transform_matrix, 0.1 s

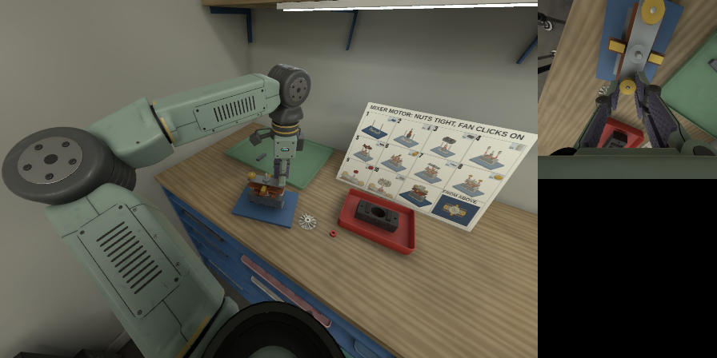R 636 -12 1003, 0 0 -100, 100 4 0, 23. Base. Head 3 42. Camera 240 4 1350, 74 4 -67, 5 -100 0
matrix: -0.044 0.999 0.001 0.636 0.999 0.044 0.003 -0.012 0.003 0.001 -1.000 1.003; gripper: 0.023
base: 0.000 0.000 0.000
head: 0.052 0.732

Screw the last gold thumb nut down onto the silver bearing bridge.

matrix: 0.443 0.897 0.002 0.636 0.897 -0.443 0.002 -0.013 0.003 0.001 -1.000 1.003; gripper: 0.013
